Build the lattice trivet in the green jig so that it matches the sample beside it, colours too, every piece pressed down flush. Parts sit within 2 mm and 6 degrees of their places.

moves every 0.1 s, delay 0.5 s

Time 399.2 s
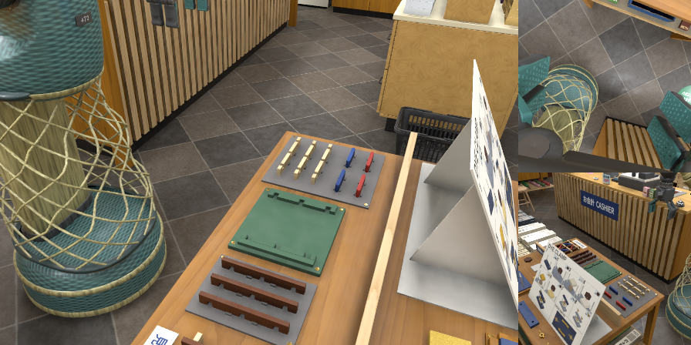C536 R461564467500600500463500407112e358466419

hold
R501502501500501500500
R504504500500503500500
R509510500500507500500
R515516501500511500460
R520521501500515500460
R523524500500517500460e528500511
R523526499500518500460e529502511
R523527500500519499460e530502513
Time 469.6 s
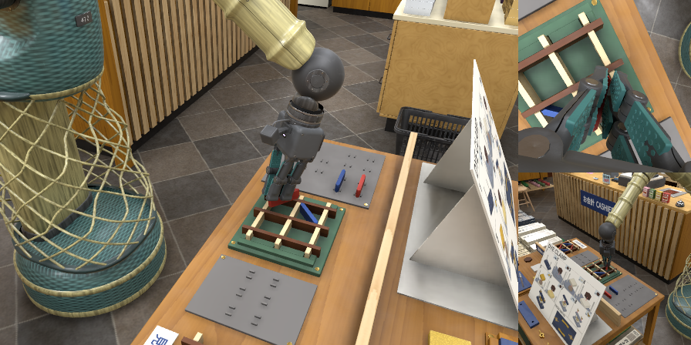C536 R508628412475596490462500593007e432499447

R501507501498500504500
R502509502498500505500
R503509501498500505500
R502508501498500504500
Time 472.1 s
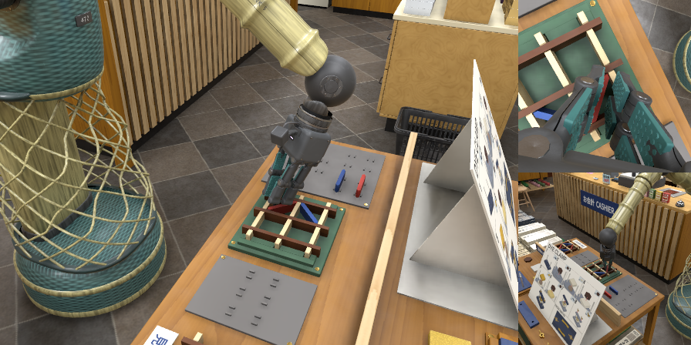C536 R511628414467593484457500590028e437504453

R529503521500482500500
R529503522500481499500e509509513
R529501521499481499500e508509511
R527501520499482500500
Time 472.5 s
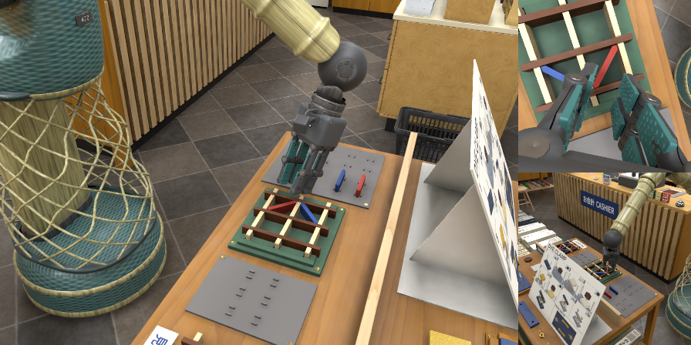C536 R521628421471593477439500579028e442507460

R523502517500485500500
R518502513500489499500
R511499508500493499500
R504499504500496500500
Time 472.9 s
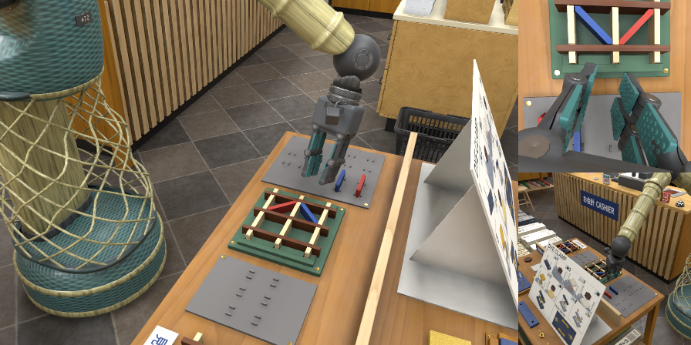C536 R534629430478593470419500559028e446511466

R501500501
hold
hold
hold
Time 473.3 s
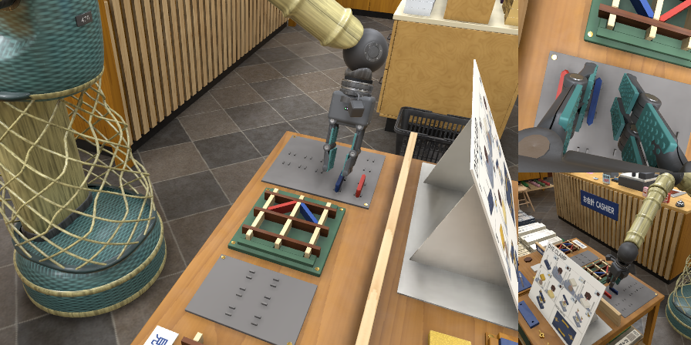C536 R543630437485593466409500541028e449514470

hold
hold
hold
R499500500
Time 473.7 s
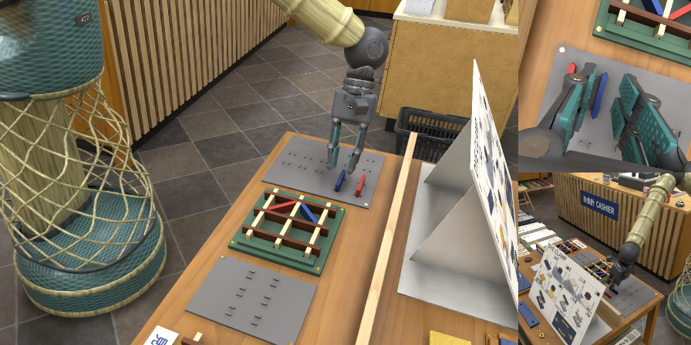C536 R544629438485593466408500539028e449515470

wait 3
R500504499
R500509498
R500514497
R500516498
R500512499
hold
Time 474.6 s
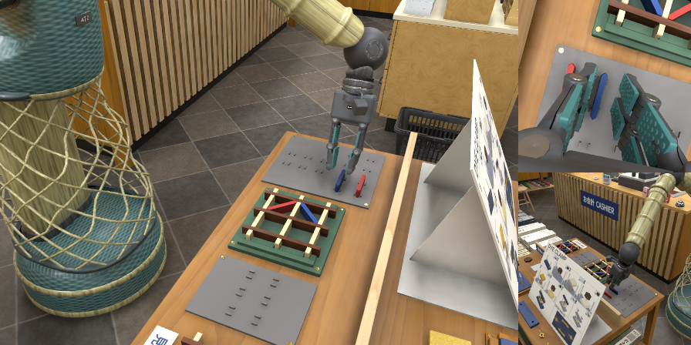C536 R543630437486593466408500539028e449515470

hold
R500500501500500500472
hold
R500500500
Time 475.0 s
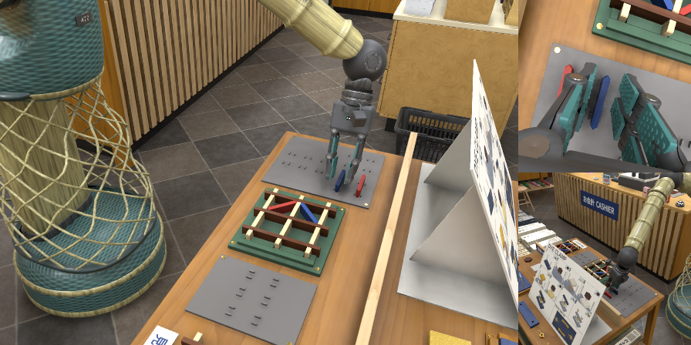C536 R543636436485593466408500539028e450519469

hold
hold
hold
hold
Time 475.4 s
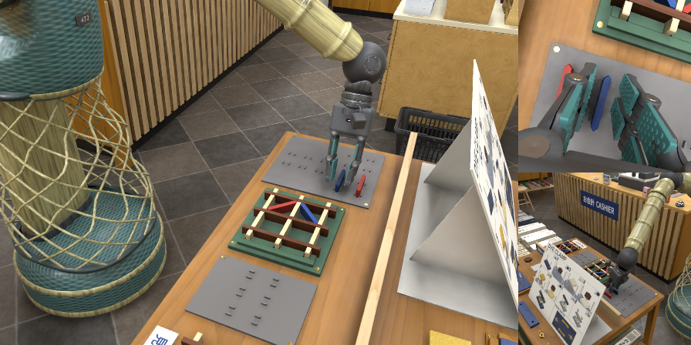C536 R543637436485593466408500539016e450519469

hold
R500496500
R500491500
R499483500
R498478499e493486495
R494479494501497500500e489481492
R488486488501493500500e487479488
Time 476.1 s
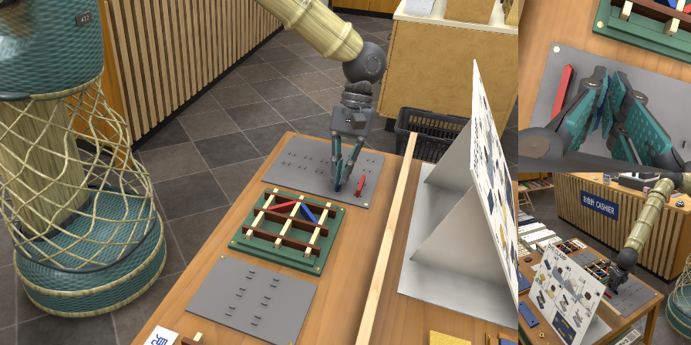C536 R543636436485593466408500539007e450519469

R481492480501488499500
R475498474502485499500
R471500470503483500500
R469501468502482500500e472479466
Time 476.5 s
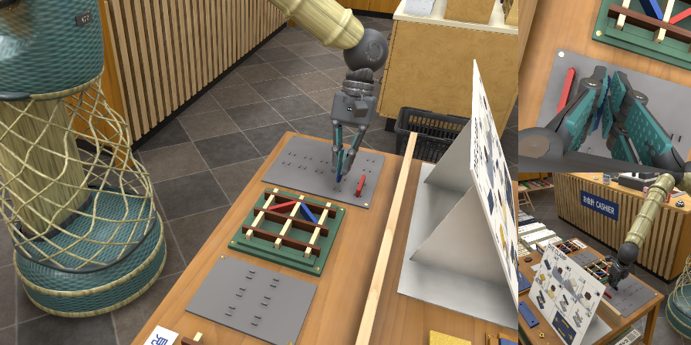C536 R542628435486593466407500537007e448513468

R469502468502481500500
R469502468503481500500
R470501468503482501500
R470502469502482501500e467492462
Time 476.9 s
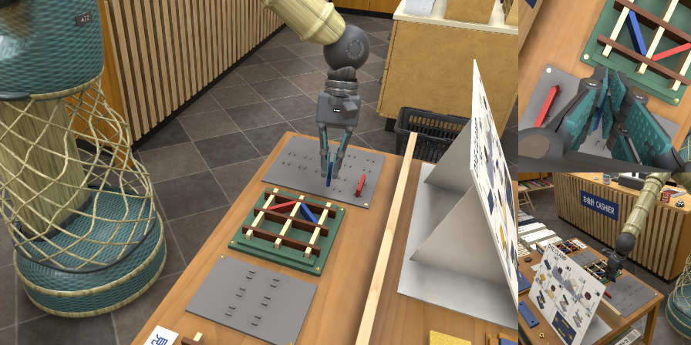C536 R531627423496594466401500513007e439502458

R471502471502483500500
R473502473502484500500
R480500479502488501500
R488500487501493501500
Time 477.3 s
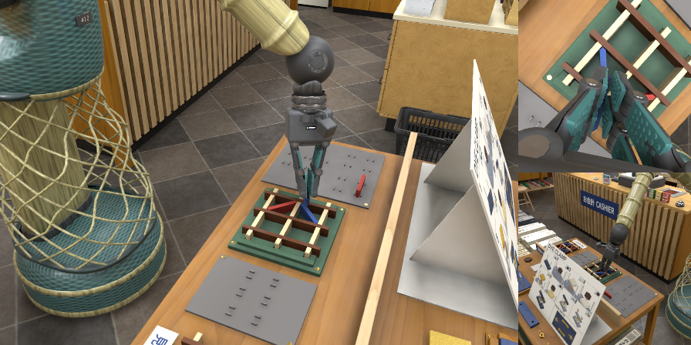C536 R519627411504595470401500488007e426495442

R494500494500496501500
hold
hold
hold
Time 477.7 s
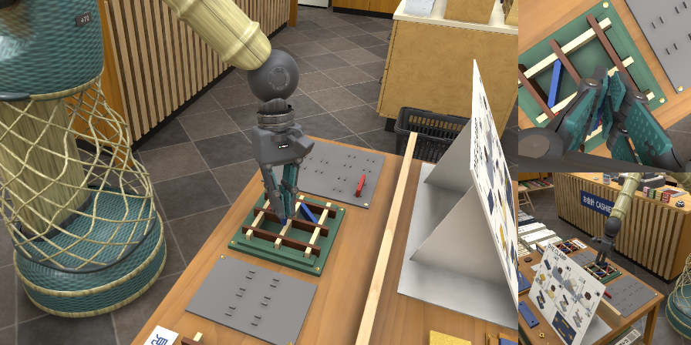C536 R508628399510596474406501466007e413493428

hold
R500502502
R500504503
R500505502
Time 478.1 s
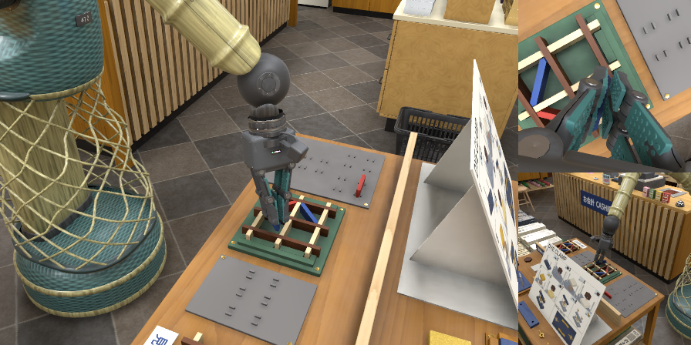C536 R506628397510596475407500462007e411493426

R501505499
R501505499
R500505500498500499500
R499507501496500498500e508498509
R499508503495501498500e511497513
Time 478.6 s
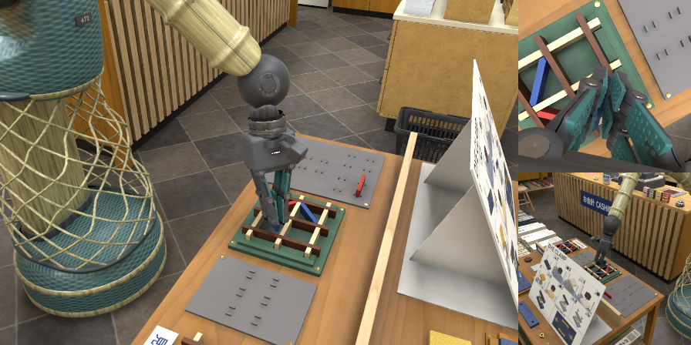C536 R506630398510596475407500463007e412494427

R499508502495500498500
R500507502495500498500
R499505502
R500502502
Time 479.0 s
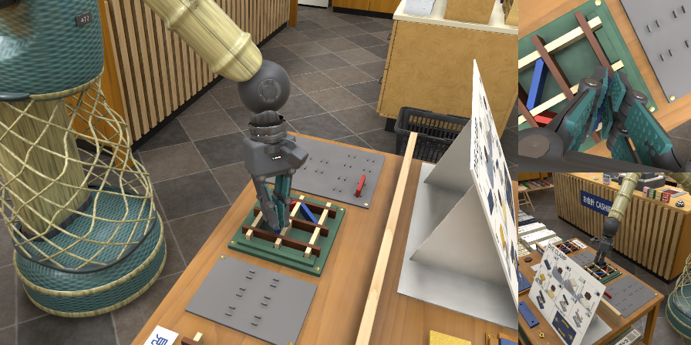C536 R507632398511596473407500462007e414494429

R500502500499500500500
hold
hold
R500502500500500500510
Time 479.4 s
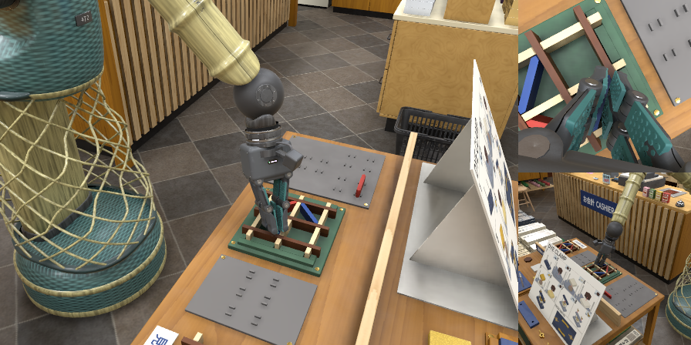C536 R506635399514593466407500463007e418493435

R500502500500500500506
hold
hold
hold
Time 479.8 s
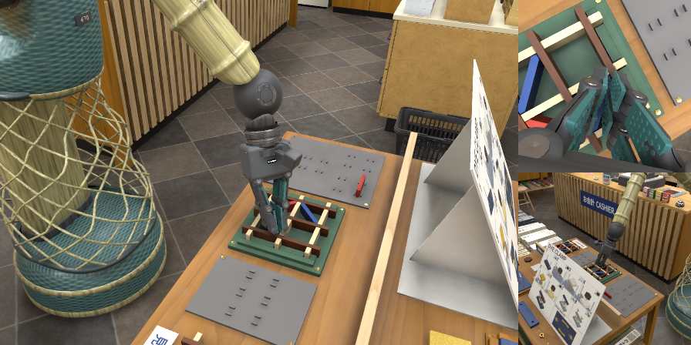C536 R506635399514593466407500463007e419493436

hold
R500497500
R500491501
R503483503500502500500
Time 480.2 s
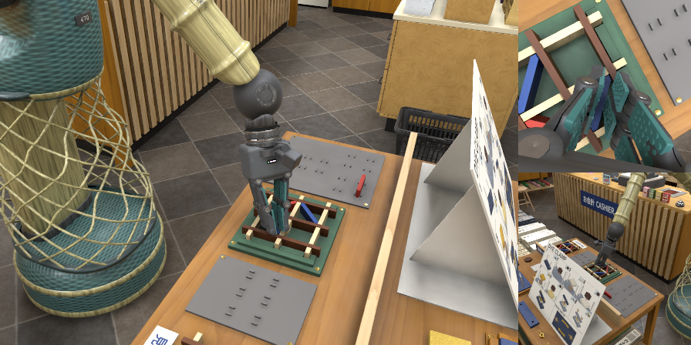C536 R506636399514593465407500463012e419493436

R507479506500504500515
R516484512500507500500e505499508
R525492518500511500500
R533499524500515500500
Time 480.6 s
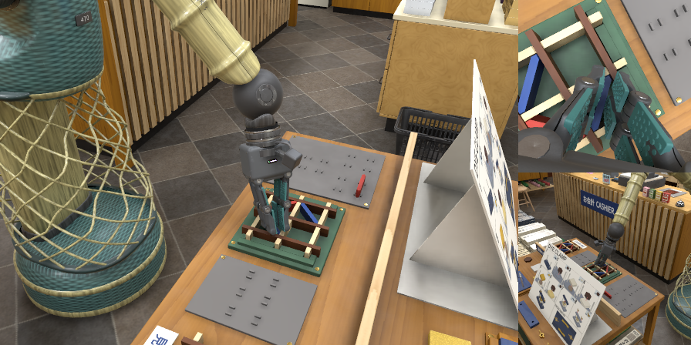C536 R506635398514593465407500463013e418492436

R539501528500518500500
R540502530500518500500e534525527
R540502531500518500500e532528526
R539502529500519500500e530530527
